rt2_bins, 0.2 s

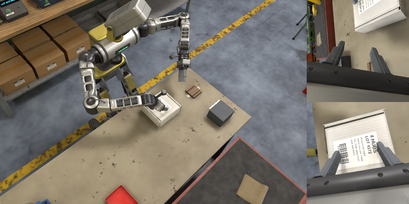R 488 -27 88, 3 62 -78, 100 -4 0, 84. L 476 163 154, 56 -57 -60, -55 29 -79, 60. Base. Camera 1025 -786 1429, -35 45 -82, 70 70 8

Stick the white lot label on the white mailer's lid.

0 128 128 123 128 126 128 60 128 128 128 128 128 128 116 128 128 128
